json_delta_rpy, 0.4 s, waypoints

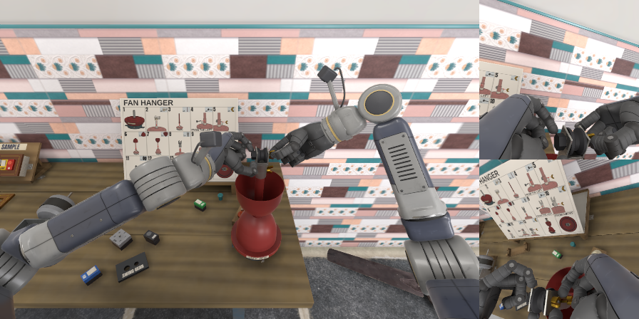R 527 -66 1087, -37 83 -42, 83 9 -55, 8, tips 18 30 107, 18 62 107, 6 44 66, -10 42 58, -22 41 52. L 533 -36 1084, 25 -81 -53, -95 -12 -28, 17, tips 17 -24 106, 17 -69 108, 6 -43 71, -10 -41 62, -22 -40 56. Base. Head 0 36. Camera 122 0 1380, 81 0 -59, 0 -100 0

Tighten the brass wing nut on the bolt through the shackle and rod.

{"right": {"position": {"x": 0.3, "y": -3.4, "z": -0.6}, "thumb": {"thumb_x": -1.0, "thumb_y": 1.0, "thumb_z": 0.0}, "index": {"index_x": -0.3, "index_y": 0.5, "index_z": 0.2}, "middle": {"middle_x": 0.0, "middle_y": -0.1, "middle_z": 8.0}, "ring": {"ring_x": 0.2, "ring_y": -1.1, "ring_z": 7.3}, "little": {"little_x": 1.0, "little_y": -1.0, "little_z": 5.0}}, "left": {"position": {"x": -0.7, "y": 2.9, "z": 0.3}, "thumb": {"thumb_x": 0.4, "thumb_y": 0.7, "thumb_z": 0.1}, "index": {"index_x": -0.2, "index_y": -0.2, "index_z": 0.0}, "middle": {"middle_x": 0.0, "middle_y": -0.3, "middle_z": 3.0}, "ring": {"ring_x": 0.0, "ring_y": 0.0, "ring_z": 2.0}, "little": {"little_x": 0.5, "little_y": 0.2, "little_z": 1.1}}, "base": {"forward": 0.0, "left": 0.1, "turn_left": 0.0}}
